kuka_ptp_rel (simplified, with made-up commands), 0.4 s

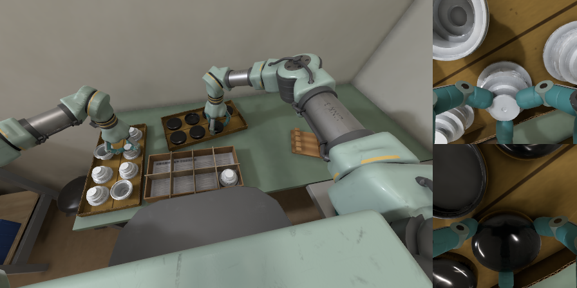R joints 88 14 -115 63 -101 78 -8, 602 -107 20, 0 0 -100, -84 -54 0, 68, tips 0 -40 146, 36 21 146, -37 23 146. L joints 75 44 -86 91 -132 101 16, 528 270 42, 0 0 -100, 100 1 0, 26, tips 0 21 131, 19 -11 131, -18 -11 131. Torso joints 385. Base. Camera 99 -12 589, 57 -11 -81, -19 -98 0

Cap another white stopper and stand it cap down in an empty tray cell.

R: PTP_REL {A1 3.57, A2 1.33, A3 0.51, A4 3.19, A5 0.78, A6 2.30, A7 0.13}
R: GRIP(52.8)
R: SET_thumb({thumb_x 0.0, thumb_y -0.8, thumb_z 1.0})
R: SET_index({index_x 0.9, index_y 0.4, index_z 0.3})
L: PTP_REL {A1 3.31, A2 0.99, A3 0.33, A4 1.86, A5 1.36, A6 3.00, A7 -0.80}
L: GRIP(10.3)
L: SET_thumb({thumb_x 0.0, thumb_y -3.1, thumb_z -1.3})
L: SET_index({index_x -3.7, index_y 2.0, index_z -2.2})
L: SET_middle({middle_x 3.7, middle_y 1.9, middle_z -2.3})
